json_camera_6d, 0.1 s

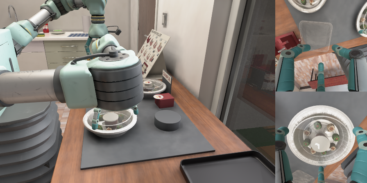R -101 83 695, -2 91 41, -99 3 -11, 142, tips 0 -94 139, 81 47 139, -82 47 140. L -176 -165 894, -2 91 41, 41 38 -83, 67, tips 0 42 147, 36 -20 146, -36 -21 146. Base. Camera 425, 2 -91 -41
{"right": {"position": [-0.101, 0.083, 0.695], "rotation": [0.108, 0.408, -0.907, -0.994, 0.028, -0.106], "gripper": 0.142, "thumb": [0.000, -0.094, 0.139], "index": [0.081, 0.047, 0.139], "middle": [-0.082, 0.047, 0.140]}, "left": {"position": [-0.176, -0.165, 0.894], "rotation": [0.914, -0.152, 0.376, 0.406, 0.380, -0.831], "gripper": 0.067, "thumb": [0.000, 0.042, 0.147], "index": [0.036, -0.020, 0.146], "middle": [-0.036, -0.021, 0.146]}, "base": [0.000, 0.000, 0.000]}

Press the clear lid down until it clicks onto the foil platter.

{"right": {"position": [-0.101, 0.085, 0.696], "rotation": [0.108, 0.407, -0.907, -0.994, 0.028, -0.106], "gripper": 0.142, "thumb": [0.000, -0.095, 0.139], "index": [0.081, 0.047, 0.139], "middle": [-0.082, 0.047, 0.140]}, "left": {"position": [-0.176, -0.165, 0.894], "rotation": [0.914, -0.152, 0.377, 0.406, 0.380, -0.831], "gripper": 0.068, "thumb": [0.000, 0.041, 0.147], "index": [0.036, -0.020, 0.146], "middle": [-0.036, -0.021, 0.147]}, "base": [0.000, 0.000, 0.000]}
